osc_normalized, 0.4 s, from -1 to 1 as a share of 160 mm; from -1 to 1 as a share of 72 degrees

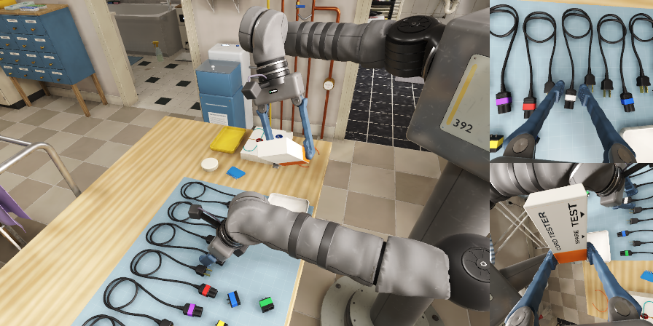R 388 -228 270, 1 44 -90, 61 -71 -34, 59. L 605 -264 22, 24 -44 -87, -88 -47 0, 31. Camera 706 146 662, -36 -67 -65, -85 52 -6

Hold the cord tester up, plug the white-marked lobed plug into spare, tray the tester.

[0.000, 0.000, 0.000, 0.000, 0.000, 0.000, 0.28, 0.000, 0.002, 0.001, 0.000, 0.000, 0.000, 0.79]
